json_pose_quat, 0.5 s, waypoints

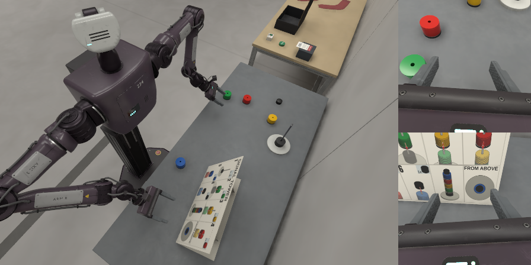R 436 -238 991, 78 24 -58, 29 -96 0, 85. L 299 503 906, 76 29 -58, 36 -93 1, 86. Base. Camera 635 -356 1937, -27 46 -85, 84 54 3
{"right": {"position": [0.436, -0.238, 0.991], "rotation": [0.067, -0.880, -0.131, -0.451], "gripper": 0.085}, "left": {"position": [0.299, 0.503, 0.906], "rotation": [0.081, -0.874, -0.166, -0.450], "gripper": 0.086}, "base": [0.000, 0.000, 0.000]}

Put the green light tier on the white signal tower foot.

{"right": {"position": [0.436, -0.237, 0.991]}, "left": {"position": [0.251, 0.598, 0.873], "rotation": [0.135, -0.848, -0.269, -0.437]}}
